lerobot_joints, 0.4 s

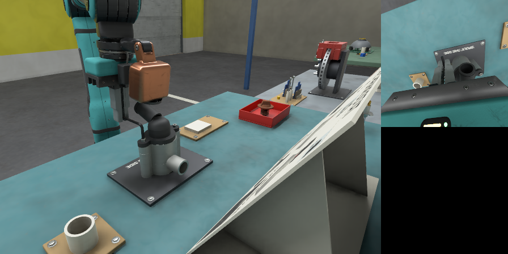R joints 6 -17 114 -3 83 -20, 476 -54 973, -2 -5 -100, -26 96 -5, 4. Camera 958 -187 1165, -76 49 -42, 55 84 0
{"j1.pos": 5.5, "j2.pos": -16.9, "j3.pos": 114.2, "j4.pos": -3.3, "j5.pos": 83.4, "j6.pos": -20.2, "grip.pos": 4}

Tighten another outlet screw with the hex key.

{"j1.pos": 6.6, "j2.pos": -16.5, "j3.pos": 112.9, "j4.pos": -3.1, "j5.pos": 84.3, "j6.pos": -28.8, "grip.pos": 0}
